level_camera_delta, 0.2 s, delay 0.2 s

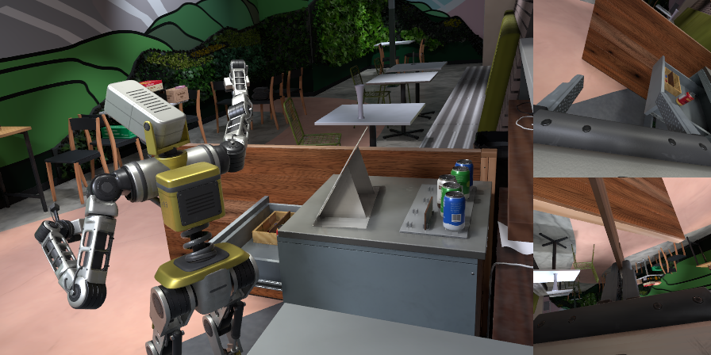R -178 318 2259, -17 70 69, -97 0 -25, 4. L -699 629 1574, 26 33 91, 95 -25 -18, 110. Base. Camera 950, -3 31 95, 100 10 0

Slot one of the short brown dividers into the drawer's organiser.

R499500500500500500496 L500500499500500500500 B534498441
